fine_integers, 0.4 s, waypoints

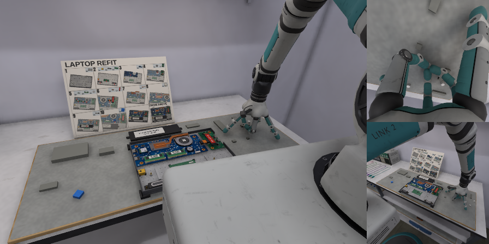R 607 -258 26, 0 0 -100, 90 -43 1, 7, tips 0 -10 132, 104 -34 137, 7 9 133, -8 9 132, -107 -34 135. Base. Camera -2 248 501, 81 -27 -52, -29 -96 5
60725,-25754,2555,26529,16719,19,664,0,-1042,13208,10430,-3376,13657,687,924,13258,-753,939,13221,-10668,-3439,13487,0,0,0

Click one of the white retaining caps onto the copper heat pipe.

60772,-25730,4396,26530,16720,16,333,0,-931,13106,10604,-3484,13489,551,788,13133,-629,830,13130,-10726,-3446,13457,-2,-8,-5
